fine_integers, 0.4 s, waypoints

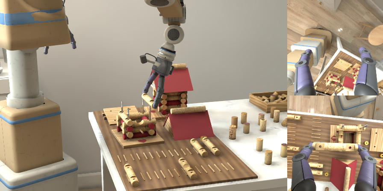R 347 -260 171, -35 12 -93, 34 94 -1, 113, tips 0 -65 147, 0 65 147. L 299 301 270, 0 0 -100, 98 17 0, 126, tips 0 75 146, 0 -74 147. Base. Camera -611 -1517 658, 57 77 -29, 80 -60 -1
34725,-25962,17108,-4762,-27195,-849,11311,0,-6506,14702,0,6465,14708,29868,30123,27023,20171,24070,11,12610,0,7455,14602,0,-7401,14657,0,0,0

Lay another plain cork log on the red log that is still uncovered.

39384,-20476,17700,-4533,-27252,-899,9863,0,-2709,14786,0,796,14263,29884,30271,26954,20171,24072,3,12610,0,7455,14602,0,-7401,14657,-3,-4,-3
